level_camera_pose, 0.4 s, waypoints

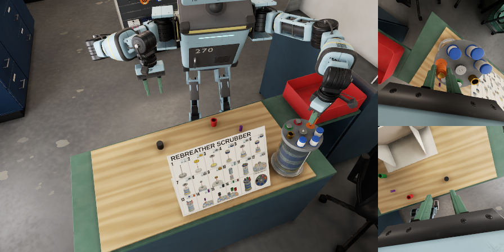R -180 717 768, 6 97 -25, -98 0 -22, 44. L 463 773 639, -1 100 0, -75 -1 -66, 23. Base. Camera 1084, -4 78 62, 100 5 0
R455679442506597475402500478044 L616693410499600500425499434023 B500500500

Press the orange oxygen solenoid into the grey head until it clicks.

L616696410499600500425499434014
